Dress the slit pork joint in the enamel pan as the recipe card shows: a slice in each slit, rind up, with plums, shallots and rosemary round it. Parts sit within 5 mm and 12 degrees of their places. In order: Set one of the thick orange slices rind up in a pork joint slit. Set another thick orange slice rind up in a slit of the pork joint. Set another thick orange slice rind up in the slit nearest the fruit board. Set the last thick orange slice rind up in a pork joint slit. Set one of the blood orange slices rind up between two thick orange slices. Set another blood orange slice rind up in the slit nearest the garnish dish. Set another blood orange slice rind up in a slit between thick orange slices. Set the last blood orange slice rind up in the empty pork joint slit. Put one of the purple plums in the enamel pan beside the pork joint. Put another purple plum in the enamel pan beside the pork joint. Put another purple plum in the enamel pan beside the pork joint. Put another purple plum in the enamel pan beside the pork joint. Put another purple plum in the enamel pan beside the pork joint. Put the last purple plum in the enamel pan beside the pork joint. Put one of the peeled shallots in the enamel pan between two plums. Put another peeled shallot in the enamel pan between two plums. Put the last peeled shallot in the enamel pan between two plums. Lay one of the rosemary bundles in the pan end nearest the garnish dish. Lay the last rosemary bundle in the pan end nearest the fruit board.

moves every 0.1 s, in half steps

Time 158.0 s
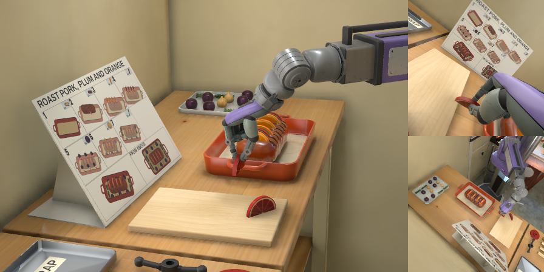C520 R518634602500600499412501547000t515539622i516558621m507533573r492529566l483531559e568584602

R524478587502562499500
R524480587502562499500
R523480590502562499500
R523482590502562499500
R525482589502562499500
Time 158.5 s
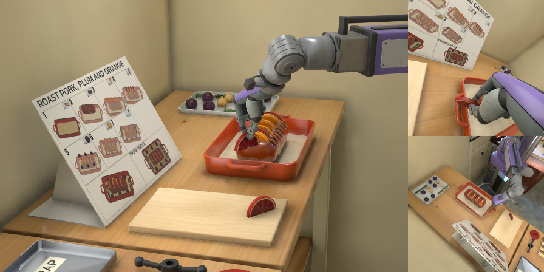C520 R523629624500600499448501585000t515539622i516558621m507533573r492529566l483531559e566580610

R523480590502564499500
R523480590502562499500
R523482588502562499500
R524484587502562499500
R525486589502562499500
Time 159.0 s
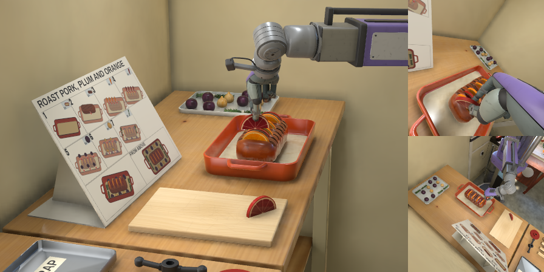C520 R529625645499600499499501600000t515539622i516558621m507533573r492529566l483531559e559576622

R525490593502558499500t502506498
R524498587502546499500
R520510575502528499500
R515518553500514500500
R509520529
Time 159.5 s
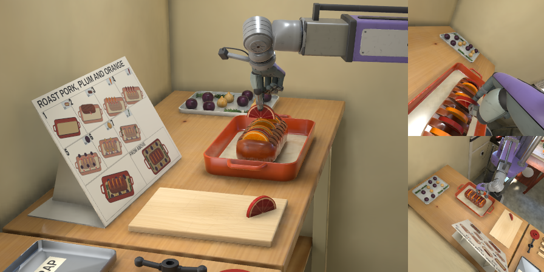C520 R534626664499600499532501595000t516539622i516558621m507533573r492529566l483531559e555577638

R504516512
R503506505502500499500
hold
R503498501
hold
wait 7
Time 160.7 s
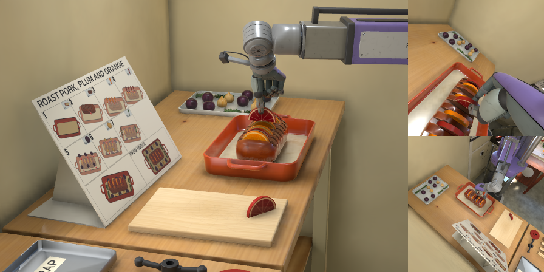C520 R535628666500600500532500595000t516539622i516558621m507533573r492529566l483531559e555579639

R501504502496502500500
R501512502493504499500
R502520504
R501526502
R503530501
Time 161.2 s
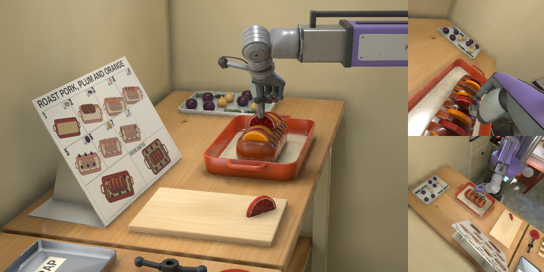C520 R535633666500600497534503594000t516539622i516558621m507533573r492529566l483531559e554581640

R503530501
R503524501
R501516502
R501506502
hold
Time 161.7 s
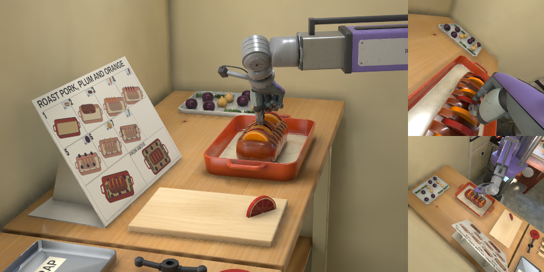C520 R535638666500600497534503594000t516539622i516558621m507533573r492529566l483531559e554586640

R503498501
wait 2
R503500501t500503499i500497500r500500499
R502502504t500501500i500501500r499500500l501500500
Rt500499500r499500500l499500500
R502500504t500499500r500500499l500500501
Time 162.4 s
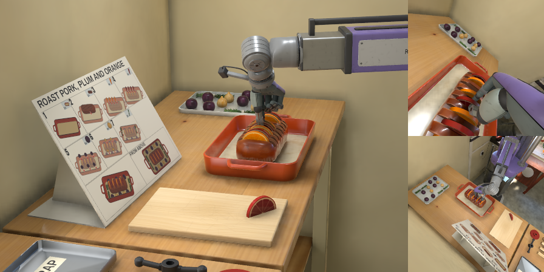C520 R535638666500600497534503594000t515538622i516560622m507533573r492529566l483531558e554586641

R504498503t500499500i500500499r501500500l501500500
R504496503t500498500i500501500l501500500
R504492503t501494500i500506500m500500501l500500501
R501488502t500502500i500499500m500501504r499500503l500500502
R501482502t500499500i500503500m500501506l500500506
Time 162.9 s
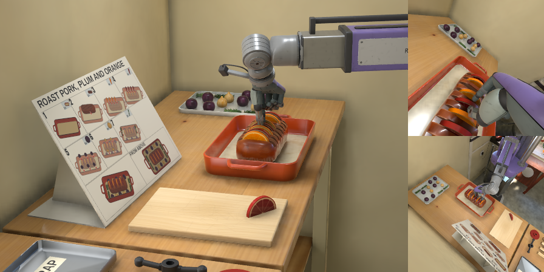C520 R535637667500600497534503594000t515536622i516561622m507534575r492529568l483531560e554585641

R501476502t499496500i499505500m500501506r499500503
R503476501t500493500i499507501m500501507r500501503l500501506
R503478501m500502507r500501503l500501506
Rr500501503l500501506
Rm499501503r499501503
